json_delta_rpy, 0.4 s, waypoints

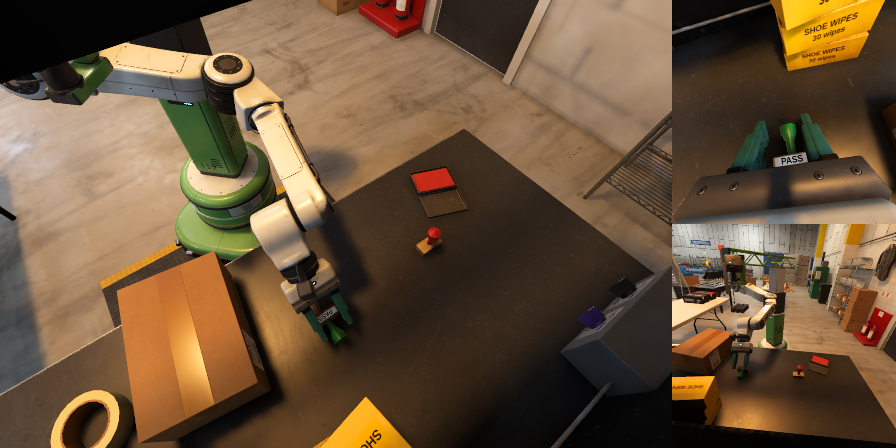R 644 642 70, 48 52 -71, 69 -72 -7, 46. Camera 810 688 713, -52 -11 -85, -18 98 -2

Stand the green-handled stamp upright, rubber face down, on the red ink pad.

{"arm": {"position": {"x": 2.6, "y": 2.7, "z": -8.0}, "rotation": {"roll": -0.3, "pitch": 0.1, "yaw": 0.8}}}
